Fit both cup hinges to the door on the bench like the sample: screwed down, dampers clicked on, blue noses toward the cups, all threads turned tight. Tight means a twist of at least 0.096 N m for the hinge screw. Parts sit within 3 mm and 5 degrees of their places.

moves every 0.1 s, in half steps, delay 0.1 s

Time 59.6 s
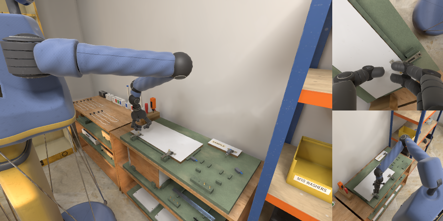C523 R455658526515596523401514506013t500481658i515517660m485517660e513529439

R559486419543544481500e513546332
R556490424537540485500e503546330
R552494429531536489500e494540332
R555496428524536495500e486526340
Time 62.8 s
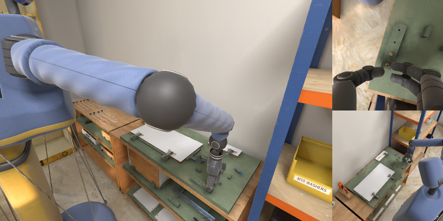C523 R555671405500600500549500587013t500481658i515517660m485517660e496528331

hold
hold
hold
hold
R498508499
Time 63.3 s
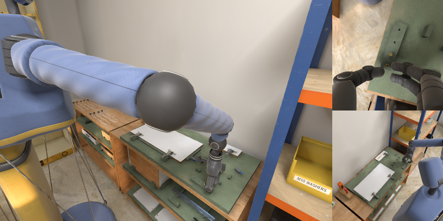C523 R555671405500600500549499587013t500481658i515517660m485517660e497528331

R496518498
R496522498
R497518501
hold
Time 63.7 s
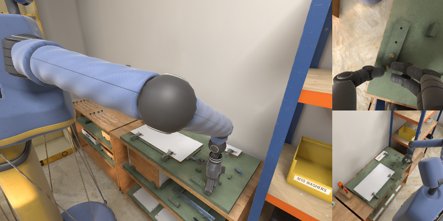C523 R555676404500600500549500587013t500481658i515517660m485517660e497530332

R498500499
Rt500505501i500496501m500495501
hold
Ri500495500m500495500
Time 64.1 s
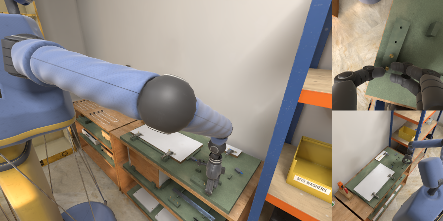C523 R555676405500600501549499587008t500484658i515515660m485515660e497531333

Rt500504500i500495500m500495500
Ri500495500m500495500
Rt500499500i500501500m500500499
Ri500501500
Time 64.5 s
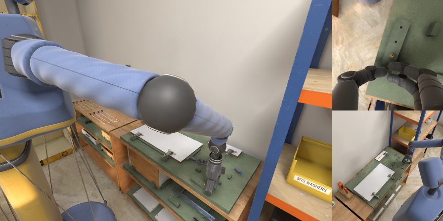C523 R555676405500600501549499587000t500487658i515511660m485509660e497531333

Rm500502500
Rt500500501i500500501m500500501
hold
hold
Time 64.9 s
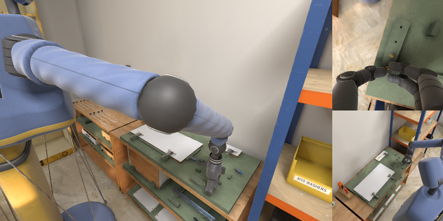C523 R555676405500600501549499587001t500487658i515511659m485510660e497531333

hold
R496496498
R496494498e504496506
R496488498
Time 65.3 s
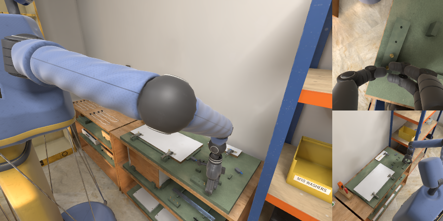C523 R555676404500600500549499587001t500487658i515512660m485510660e497531333

R497478501t500501499i500498499m500499499
R497462503500498500500t500501499i500498499
R492448508
R478450530502492501500
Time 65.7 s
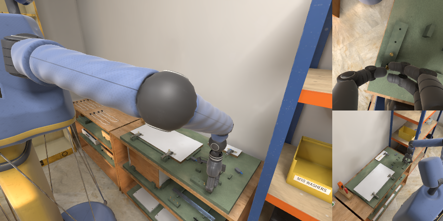C523 R555671405500600501548499588001t500487658i515511660m485509659e497528332

R463460556501484503500
R452472577501478503500e518496529
R445478587501474503500e524498541
R442486590501474503500e523504543
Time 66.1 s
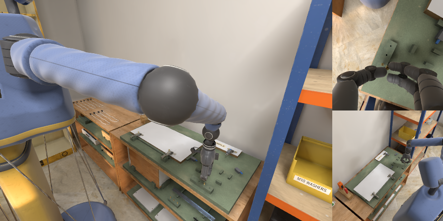C523 R547664417499600502537499593001t500487658i515511660m485509659e498526333

R442492590503474503500e525506548
R439496591503474503500e524508550
R442494590504474502500e526506552
R440496590504474502500
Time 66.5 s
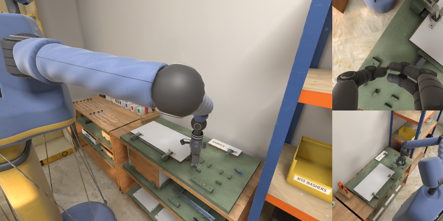C523 R535662436497600503519498598001t500487658i515511660m485509659e503526342

R442498590503472503500
R442498590503474503500
R439500591504476502500e523508564
R440500590506480502500
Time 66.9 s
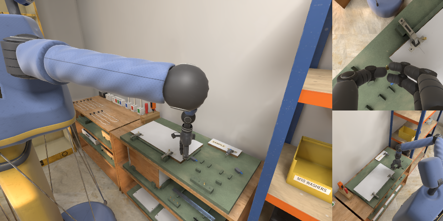C523 R523663455495600504499496600001t500487658i515511660m485509659e508528355

R443498587506486502500
R451504575504492502500
R463506560502494501500
R481518533
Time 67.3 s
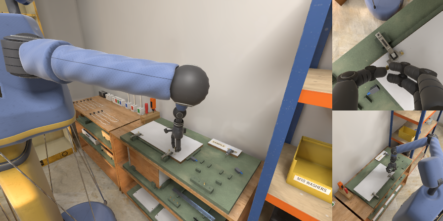C523 R513663472494600506490493599001t500487658i515511660m485509659e512531368

R495526511e502514516
R503530499e499514506
R506526496e498516504
R503516497e498512499
